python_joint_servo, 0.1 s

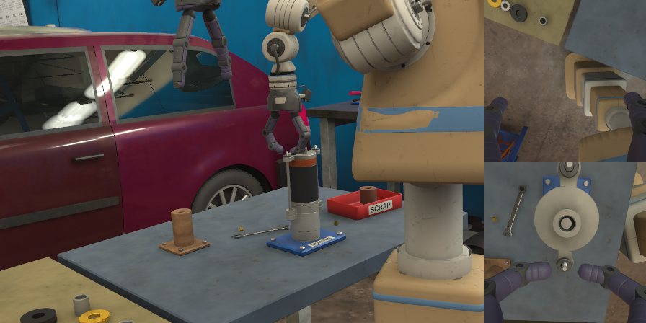R joints 116 20 -112 116 -68 15 27, 340 -167 219, 0 0 -100, -92 39 0, 26, tips 0 -22 130, 0 21 131. L joints 159 29 -122 115 -71 54 -101, 301 240 426, 0 0 -100, 0 -100 0, 126, tips 0 75 146, 0 -74 147. Torso joints 563. Base. Camera -159 1047 470, 44 -88 -19, -90 -43 -7
right.servo_j([2.022, 0.351, -1.961, 2.021, -1.185, 0.270, 0.476])
right.gripper.move(0.026)
right.move_thumb(0.000, -0.022, 0.130)
right.move_index(0.000, 0.021, 0.131)
left.servo_j([2.768, 0.498, -2.135, 2.013, -1.240, 0.944, -1.769])
left.gripper.move(0.126)
left.move_thumb(0.000, 0.075, 0.146)
left.move_index(0.000, -0.074, 0.147)
torso.move(0.563)
base.move(0.000, 0.000, 0.000)

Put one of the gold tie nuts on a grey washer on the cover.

right.servo_j([2.057, 0.351, -1.968, 2.022, -1.176, 0.302, 0.476])
right.move_index(0.000, 0.021, 0.130)
left.servo_j([2.769, 0.498, -2.135, 2.011, -1.241, 0.946, -1.770])
